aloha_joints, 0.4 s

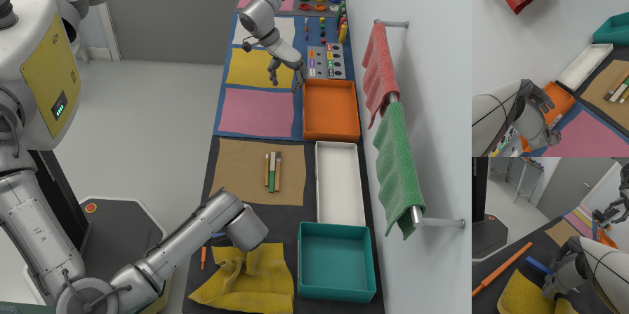R joints 40 51 -49 103 92 -67 -54, 560 -187 18, 0 0 -100, -16 99 0, 0, tips 18 40 122, 19 64 123, 7 48 70, -11 45 62. L joints 72 69 -80 91 -105 42 -150, 679 271 153, 0 0 -100, -96 28 0, 44, tips 14 -20 134, 25 -81 135, 6 -81 135, -11 -82 131. Torso joints 704. Base. Camera 608 -766 1036, -5 64 -77, 100 7 0
[1.265, 1.211, -1.399, 1.595, -1.841, 0.730, -2.612, 0.43, 0.014, -0.020, 0.134, 0.025, -0.081, 0.135, 0.006, -0.081, 0.135, -0.011, -0.082, 0.131, 0.699, 0.891, -0.851, 1.805, 1.604, -1.173, -0.940, 0.00, 0.018, 0.040, 0.122, 0.019, 0.064, 0.123, 0.007, 0.048, 0.070, -0.011, 0.045, 0.062, 0.704, 0.000, 0.000, 0.000]

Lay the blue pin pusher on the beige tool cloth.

[1.265, 1.211, -1.399, 1.594, -1.841, 0.730, -2.612, 0.43, 0.014, -0.020, 0.134, 0.025, -0.081, 0.135, 0.006, -0.081, 0.135, -0.011, -0.081, 0.131, 0.714, 0.906, -0.839, 1.832, 1.617, -1.188, -0.912, 0.00, 0.019, 0.045, 0.121, 0.020, 0.059, 0.122, 0.007, 0.048, 0.070, -0.011, 0.044, 0.063, 0.704, 0.000, 0.000, 0.000]
